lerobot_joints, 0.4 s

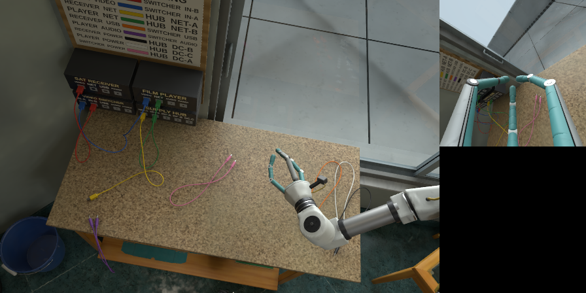R joints 102 14 -128 126 5 -80 -62, 582 145 340, 88 33 -34, -28 -21 -94, 18, tips 0 -15 199, 13 8 200, -13 8 200. Torso joints 449. Base. Camera 45 369 1419, 45 -3 -89, 11 -99 8
{"j1.pos": 102.5, "j2.pos": 13.6, "j3.pos": -128.2, "j4.pos": 126.0, "j5.pos": 5.5, "j6.pos": -80.1, "j7.pos": -61.8, "grip.pos": 10, "thumb_x.pos": 0.0, "thumb_y.pos": -15.0, "thumb_z.pos": 199.3, "index_x.pos": 13.3, "index_y.pos": 7.7, "index_z.pos": 199.8, "middle_x.pos": -13.4, "middle_y.pos": 7.8, "middle_z.pos": 199.7, "t1.pos": 449.4, "forward.pos": 0.0, "left.pos": 0.0, "turn_left.pos": 0.0}

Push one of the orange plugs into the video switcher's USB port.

{"j1.pos": 100.2, "j2.pos": 32.4, "j3.pos": -128.2, "j4.pos": 127.9, "j5.pos": -7.6, "j6.pos": -52.3, "j7.pos": -78.5, "grip.pos": 10, "thumb_x.pos": 0.0, "thumb_y.pos": -15.1, "thumb_z.pos": 199.3, "index_x.pos": 13.8, "index_y.pos": 7.8, "index_z.pos": 199.7, "middle_x.pos": -13.4, "middle_y.pos": 8.0, "middle_z.pos": 199.6, "t1.pos": 450.5, "forward.pos": 0.0, "left.pos": -0.1, "turn_left.pos": 0.0}
